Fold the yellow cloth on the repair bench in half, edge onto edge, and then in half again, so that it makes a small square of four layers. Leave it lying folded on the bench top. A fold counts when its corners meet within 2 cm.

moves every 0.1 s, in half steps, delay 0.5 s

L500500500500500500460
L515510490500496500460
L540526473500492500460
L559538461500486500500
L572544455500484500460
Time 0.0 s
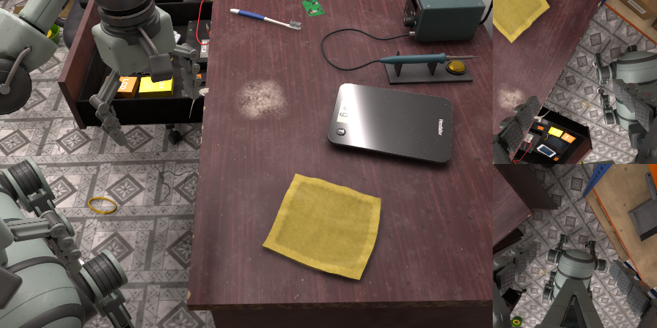C551 R437612295500600500427500432116e362571261 L463620369500600500427500432116e445578449

L577546451498484498460
L577548449498482498460
L577548449498482498460
L577548449498484498470
L577546451498484498500
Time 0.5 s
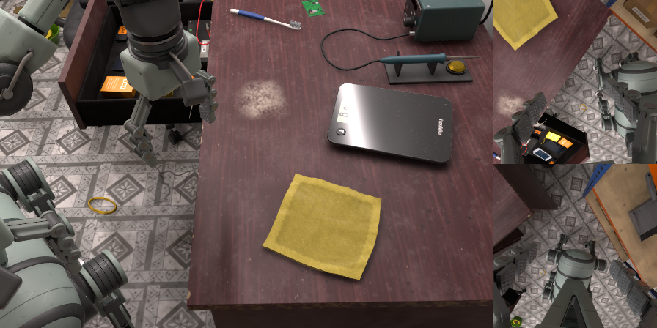C551 R437612295500600500427500432116e362571261 L472626362499600501433500426093e448575444

L577546449498482498500
L577548449498482498500
L577548451496484498500
L570542456496484498500
L561536461498486498500
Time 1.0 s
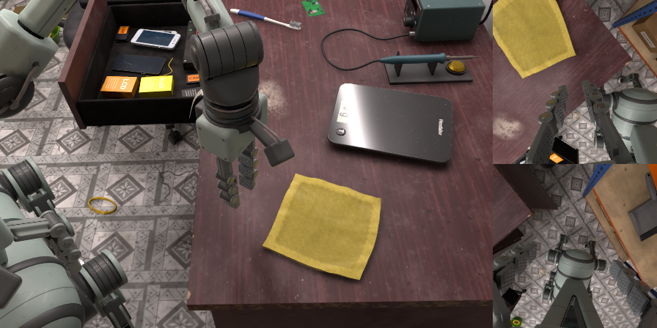C551 R437612295500600500427500432116e362571261 L493640348499600501445501416026e457569426

L540524473498492498500
L518510488498496498500e509512489
hold
hold
L500502498
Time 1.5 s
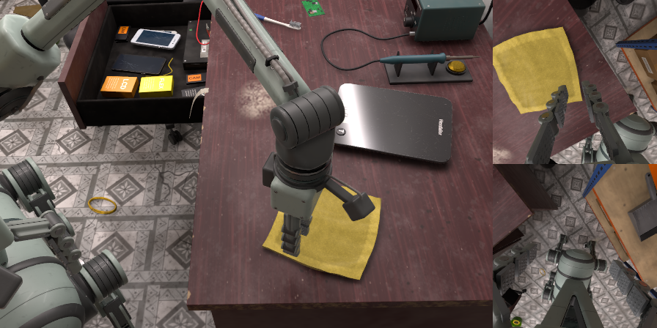C551 R437612295500600500427500432116e362571261 L513652336499600501459500409027e466571406

L498516498
L498530498
L498532500
L498528500
L500522500
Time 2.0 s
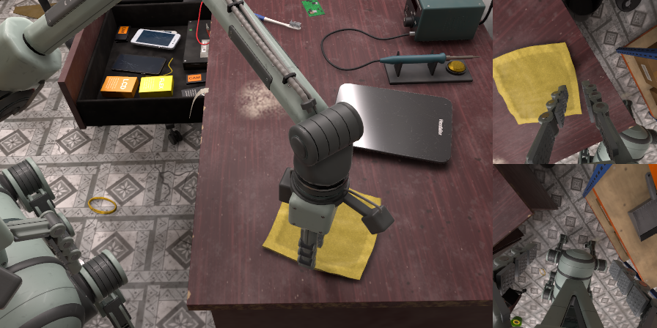C551 R437612295500600500427500432116e362571261 L517654333500600500462500408027e469574401

L502516500
L500508500
L500506500
hold
hold
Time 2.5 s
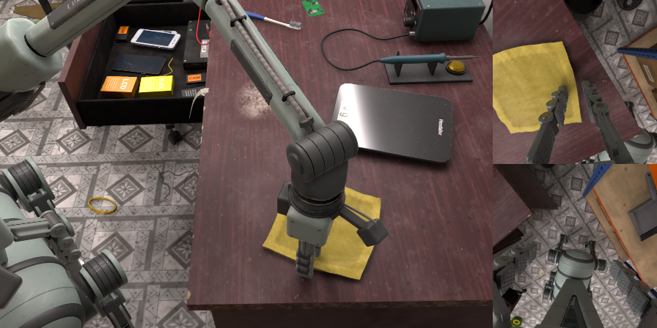C551 R437612295500600500427500432116e362571261 L516662333500600500461500408027e470576400

L500506500498500500473
hold
hold
hold
hold
hold
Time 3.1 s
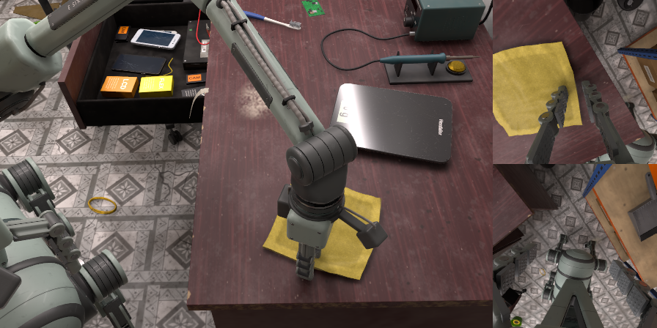C551 R437612295500600500427500432116e362571261 L516663333500600500462500408027e471576400

hold
hold
hold
hold
L503486508
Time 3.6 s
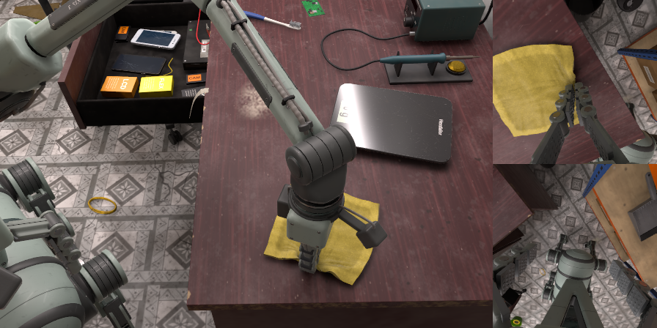C551 R437612295500600500427500432116e362571261 L517663333501600500462500408002e471577401

L508466519502500502500
L512456532
L519458543
L523472553
L525486556
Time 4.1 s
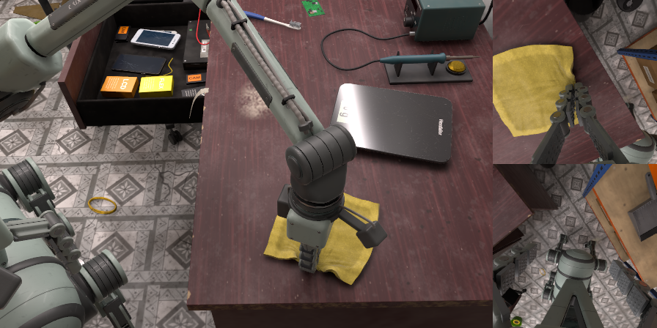C551 R437612295500600500427500432116e362571261 L517663333501600500462500408002e471577401

L524496549
L520500537
L509502521
hold
hold
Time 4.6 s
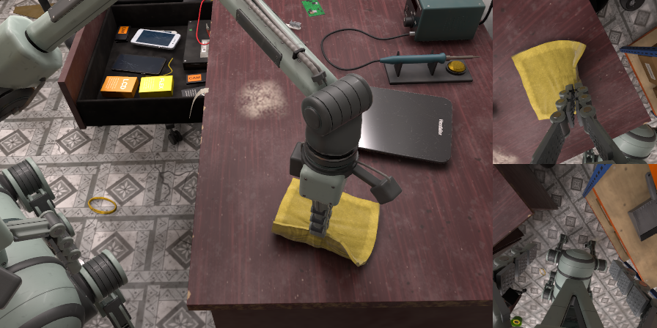C551 R437612295500600500427500432116e362571261 L521653344500600500462500408002e469576408

hold
hold
L500500500
hold
hold
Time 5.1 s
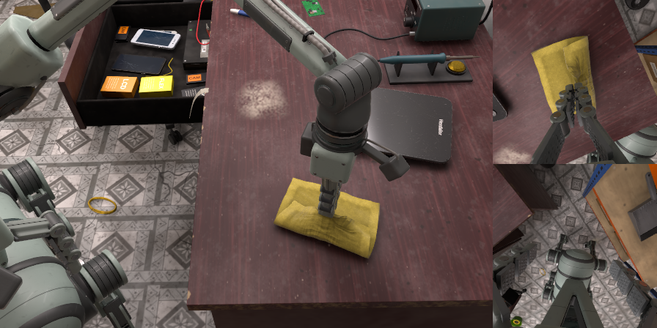C551 R437612295500600500427500432116e362571261 L525653351500600500462500408002e468578413

hold
L508502515
L518506531500502500500
L525510541500504500500
L526512546
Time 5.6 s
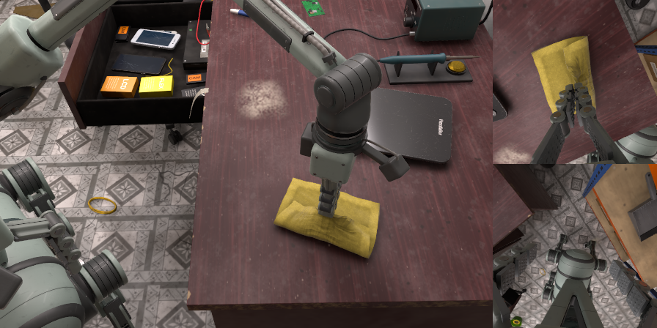C551 R437612295500600500427500432116e362571261 L525653351500600500462500408002e468578413

L521516541500502498500
L516520534
L511520522
L506516513
L503510506
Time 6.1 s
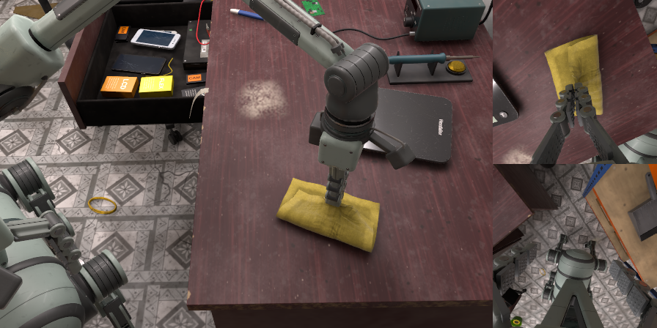C551 R437612295500600500427500432116e362571261 L529654358500600500460500408002e469580416

hold
L500500500
hold
L498500500500500500530
hold
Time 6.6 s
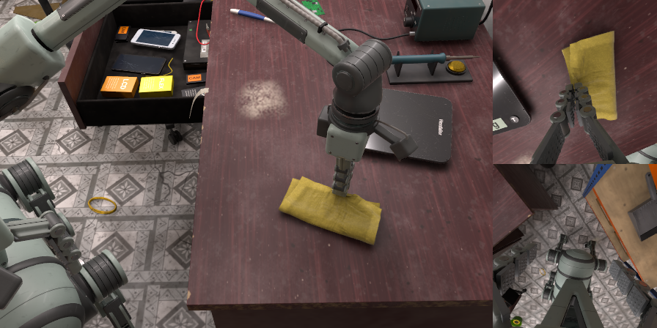C551 R437612295500600500427500432116e362571261 L532659365500600500459500409002e469583420

L500500500
hold
hold
hold
hold
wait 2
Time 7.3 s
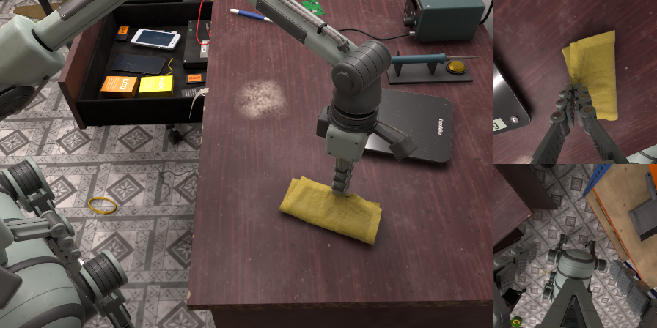C551 R437612295500600500427500432116e362571261 L532659365501600500460500409002e469584421

hold
L500496500500498500500
L500484502500490500500
L500472502500480500500
L496472501500472500500
L490478503500466500500e490482501
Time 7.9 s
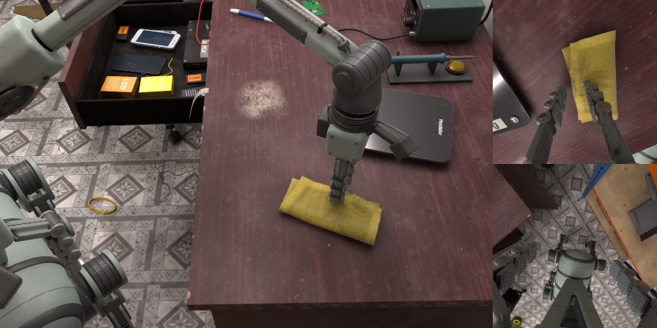C551 R437612295500600500427500432116e362571261 L532659365500600500460500409032e469584421

L486488502500464500500e490482503
L484496500500464502500
L484502500500466502500
L484502500500464500500
L482500500500464500500
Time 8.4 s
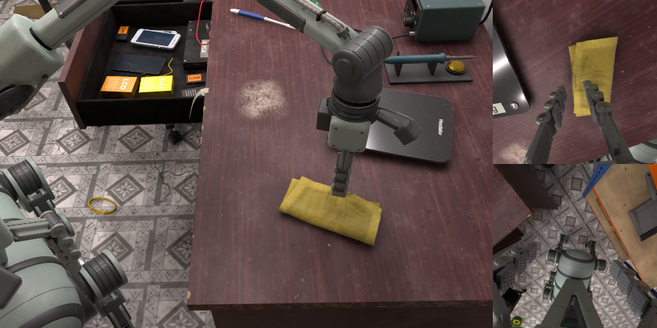C551 R437612295500600500427500432116e362571261 L531654365500600500476500403032e468582421

L482500500500464500500
L484502500500464500500
L484502500500464500500
L482502500500464502500
L482500500500466502500
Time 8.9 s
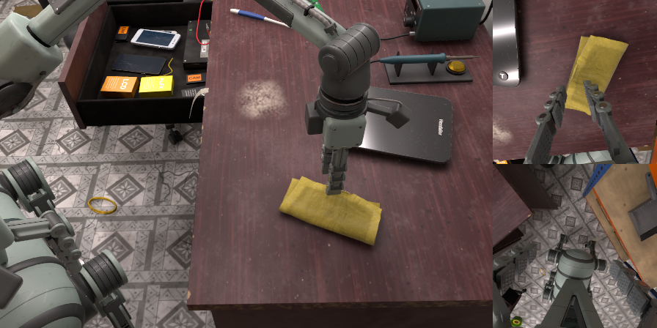C551 R437612295500600500427500432116e362571261 L527653365500600500511500401032e465578423

L484500500500466500500
L484502502500464500500
L482502500500464500500e488484500
L482502500500464500500e488482498
L484500500500464500500e490484501
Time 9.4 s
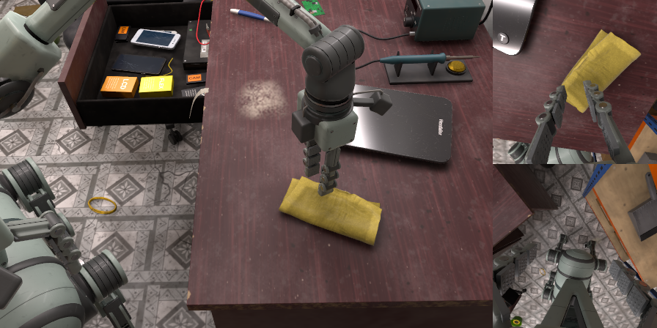C551 R437612295500600500427500432116e362571261 L522654365500600500544500410032e463576424

L484500500500464502500e490486501
L484502500500464502500e488486500
L482502500500466500500
L484500500500470500500
L488500500500476500500
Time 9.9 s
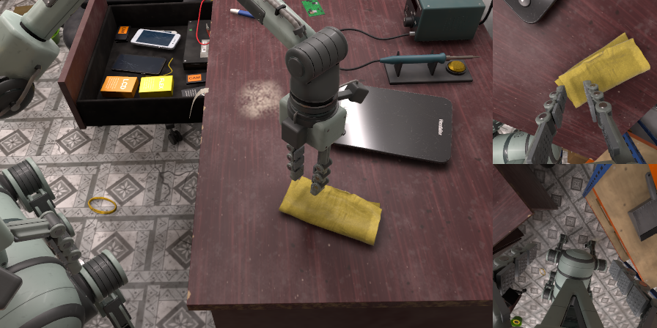C551 R437612295500600500427500432116e362571261 L517654366500600500572500431032e460572425

L494502501500486500500
hold
hold
L499516496500502500500
L497532494500504502500
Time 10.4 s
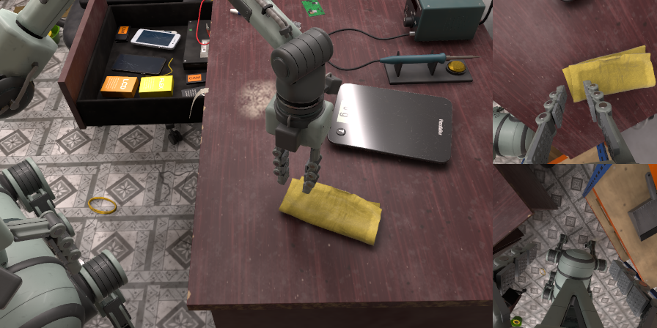C551 R437612295500600500427500432116e362571261 L513654366500600500590500457032e457568425

L499534496
L500528498500502500500
L500522498
L500518500
hold
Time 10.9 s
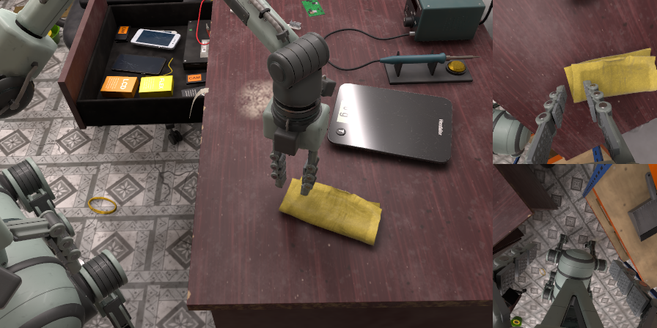C551 R437612295500600500427500432116e362571261 L512657365500600500591500459032e457568425

L498510502
hold
hold
L498510502500500502490
L498510502500500502490
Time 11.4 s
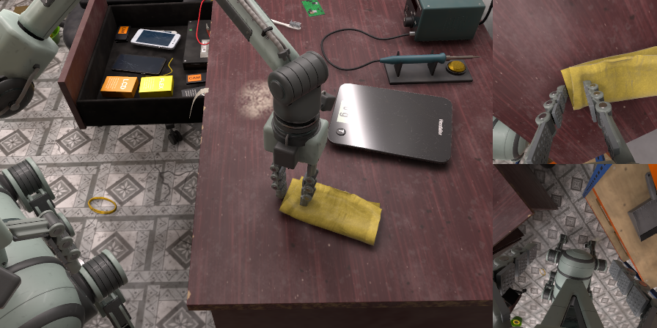C551 R437612295500600500427500432116e362571261 L512662364500600500591500458032e459570424

L498510502502500502490
hold
L498510502501500504490
L498510504501500504490
L498510504502500502490
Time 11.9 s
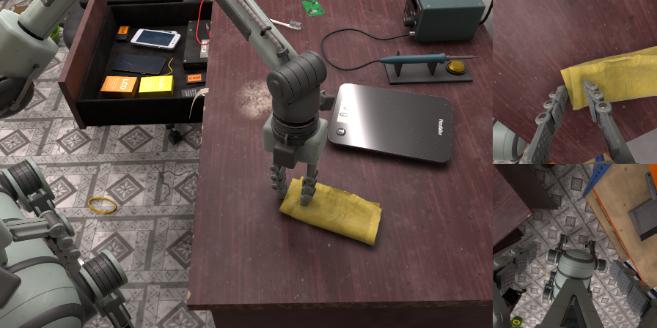C551 R437612295500600500427500432116e362571261 L512662364501600499591499458032e459570424

L496510503502500502493
L498510502502500502495
L498508502
hold
L498510504500500502500
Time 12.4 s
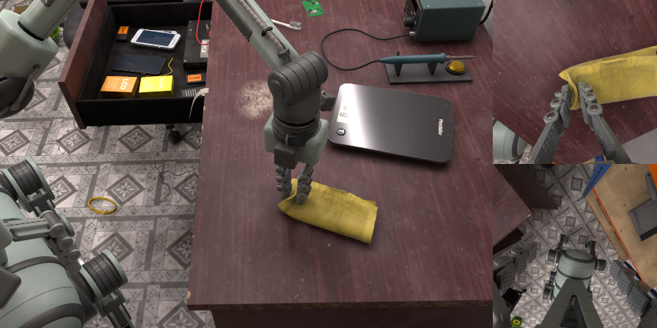C551 R437612295500600500427500432116e362571261 L512662364501600500591499458010e459571424

hold
hold
L504490499
L511470495502500502500
L519452492502500502490
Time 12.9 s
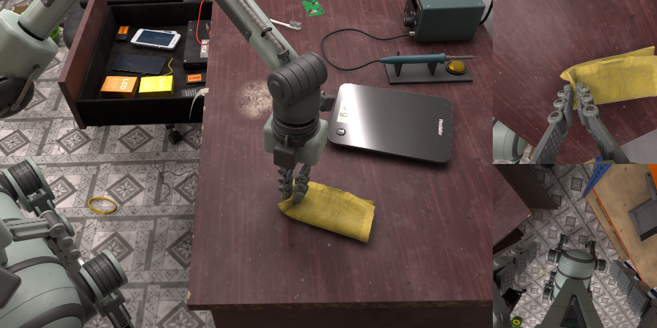C551 R437612295500600500427500432116e362571261 L512662364501600500591499458007e459570424

L528444489e499484474
L540458483
L549476476
L547496480
L536508484
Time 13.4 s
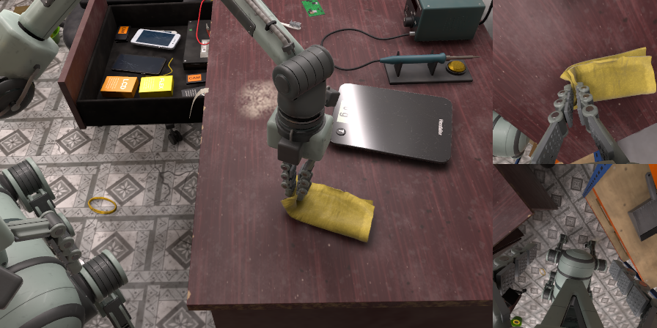C551 R437612295500600500427500432116e362571261 L514658364499600500591501458006e459570423

L521508491
hold
hold
hold
L515506496
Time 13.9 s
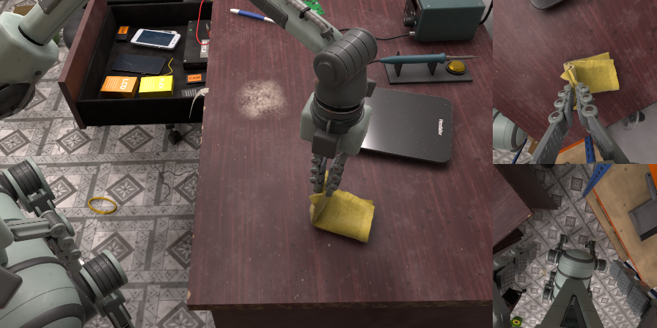C551 R437612295500600500427500432116e362571261 L525650359498600501591502458005e463569414

L528510489
L532516486500498498500
L530520486
L524518489e517522490
L513516496e514522504
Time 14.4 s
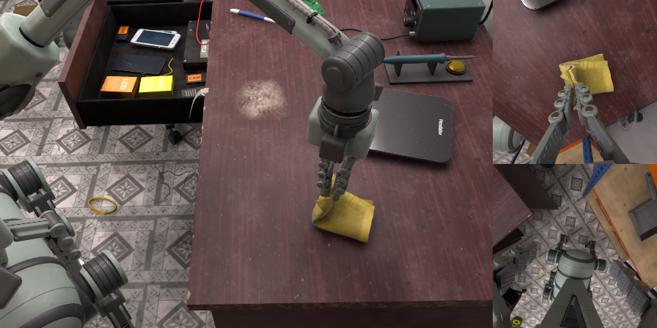C551 R437612295500600500427500432116e362571261 L527651358499600500591501458005e464570412

L504510499
hold
hold
hold
L502500500500500500540
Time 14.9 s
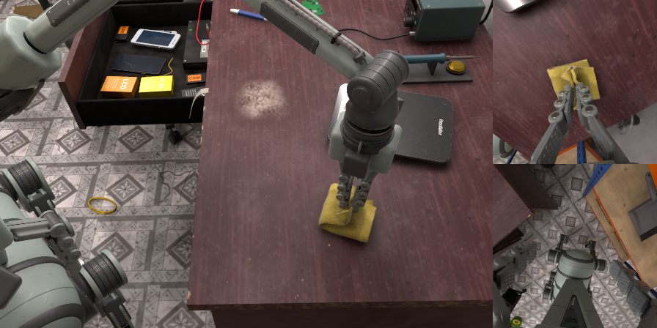C551 R437612295500600500427500432116e362571261 L534656354500600501591501459005e469575405

L506500497500500500540
L513500494500500500540
L517498492500500500537
L517488492
L515472494
L508450497
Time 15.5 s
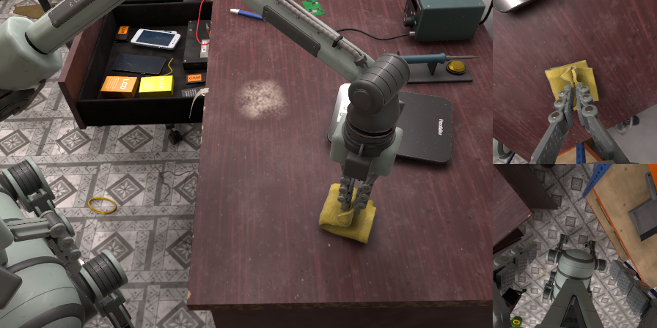C551 R437612295500600500427500432116e362571261 L535656354500600500591500459005e470576406

L502436498e494490501
L500434498e495494505
L500444500
L500468502
L500490500
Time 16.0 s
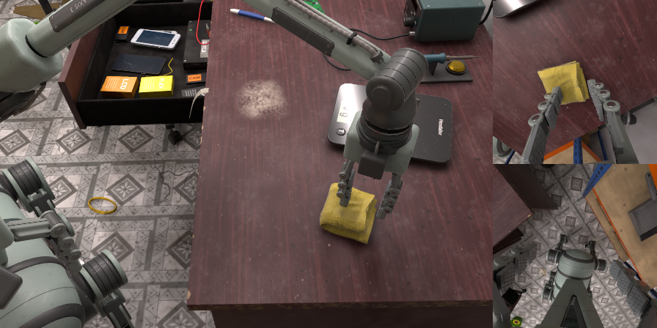C551 R437612295500600500427500432116e362571261 L539652352500600500591500459047e471577401

hold
hold
hold
hold
hold
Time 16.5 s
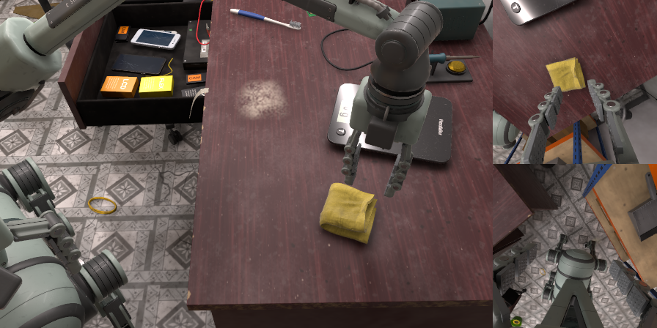C551 R437612295500600500427500432116e362571261 L539638352500600500591500459047e470575401

hold
hold
hold
hold
hold
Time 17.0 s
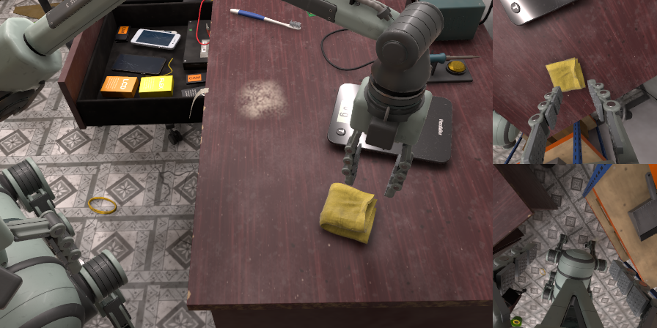C551 R437612295500600500427500432116e362571261 L539639352500600500591500459046e470575401

hold
hold
hold
hold
hold
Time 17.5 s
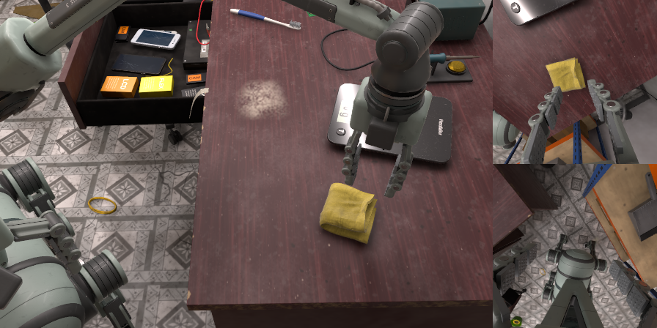C551 R437612295500600500427500432116e362571261 L539639352500600500591500459046e470575401

done
